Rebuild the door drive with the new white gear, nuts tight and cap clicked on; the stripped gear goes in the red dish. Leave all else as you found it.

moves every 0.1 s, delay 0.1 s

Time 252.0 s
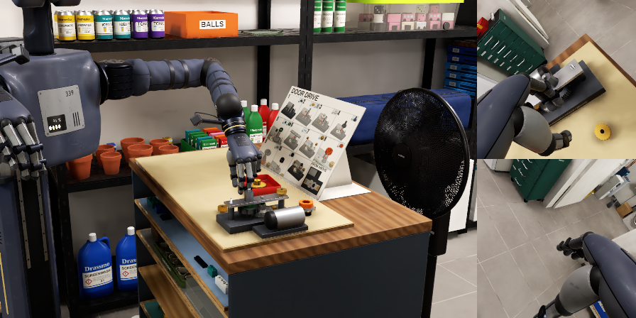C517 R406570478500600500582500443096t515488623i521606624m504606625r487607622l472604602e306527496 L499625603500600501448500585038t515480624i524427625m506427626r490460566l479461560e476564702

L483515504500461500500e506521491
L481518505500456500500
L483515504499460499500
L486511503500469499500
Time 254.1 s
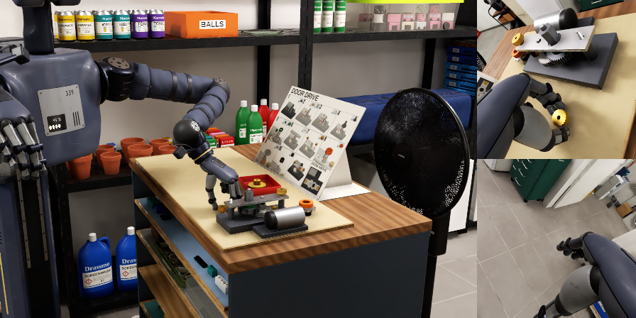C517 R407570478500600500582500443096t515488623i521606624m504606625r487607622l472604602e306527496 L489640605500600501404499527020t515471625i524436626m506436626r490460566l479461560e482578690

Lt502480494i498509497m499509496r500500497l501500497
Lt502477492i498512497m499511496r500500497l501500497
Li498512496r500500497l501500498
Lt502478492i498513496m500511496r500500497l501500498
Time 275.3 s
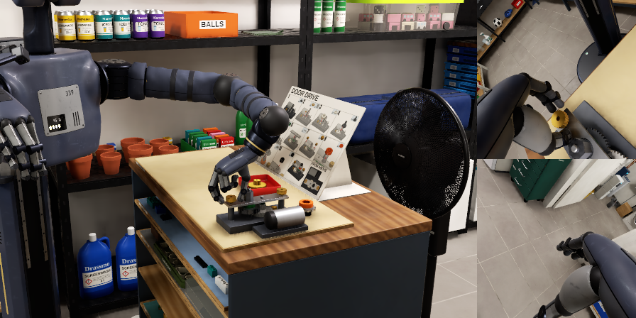C517 R407570478500600500582500443096t515488623i521606624m504606625r487607622l472604602e306526496 L495623579500600501595499533032t515477624i524430625m507430625r490459561l478460555e493568656

L500500501499447500500r500501504l501501504e494496549
L501499501499446500500l500500502
L500498500499448500500l500500501
L499499500499455500500
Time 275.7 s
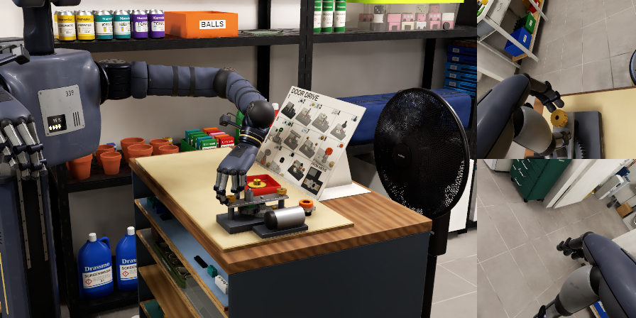C517 R407570478500600500582500443096t515488623i521606624m504606625r487607622l472604602e306527496 L495623579500600501544499590032t515477624i524430625m507430625r490460565l479461559e490566675

L499499500499460500500e493489522
L500500500499462500500r500500501
L500500500499463500500
Re500500501 L499500500500464500500e498509504
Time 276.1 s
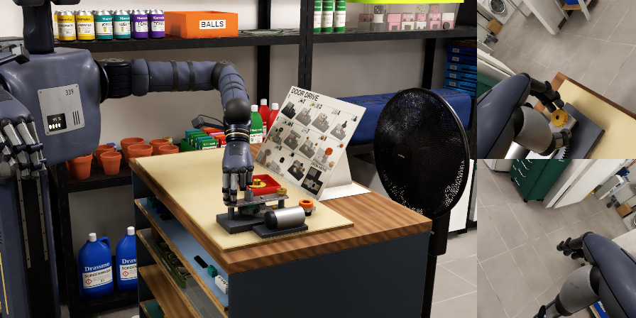C517 R406570478500600500582500443096t515488623i521606624m504606625r487607622l472604602e306526496 L495623579500600500488500599032t515477624i524430625m507430625r491460566l479461559e488562682

L499499499500462500500e499524500
Re500503499 L501500499499457500500e501531491
L501500499499454500500
L500500499500452500500
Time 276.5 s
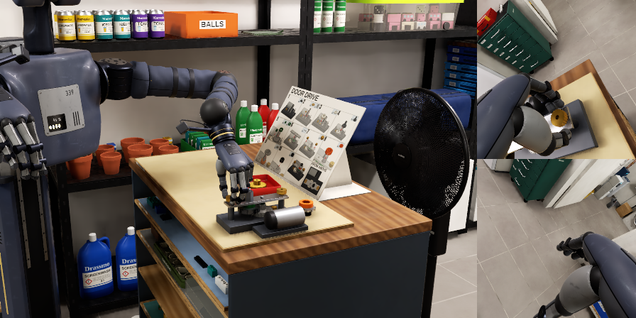C517 R407570478500600500582500443096t515488623i521606624m504606625r487607622l472604602e306527496 L495623579499600499433500574032t515477624i524430625m507430625r491460566l479461559e488573678

L500499499501455499500t500496500i500505500m500506500
L500500500501465499500t500492500i500507500m500507500
L500500500501476500500t500496500i500502500m500502500r500500499
L500500501501488500500i500503500m500501500r499500500
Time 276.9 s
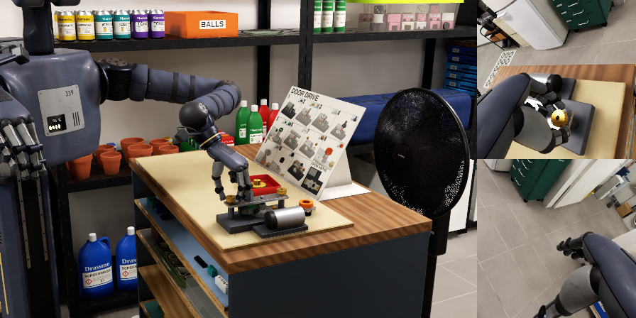C517 R407570478500600500582500443096t515488623i521606624m504606625r487607622l472604602e306527496 L495623579500600499405501530022t515472624i524435625m507434625r491460566l479461559e491576666

Li500501500m500502499
Lt500494499i499504499m500505499r500499498l500500499
Lt500491498i499505498m500506498r500500497l501500497
L500500500500503500500t500493499i499504499m499504499r500500497
L500500500500511500500t500493498i500505499m499505498r500500497l501499497
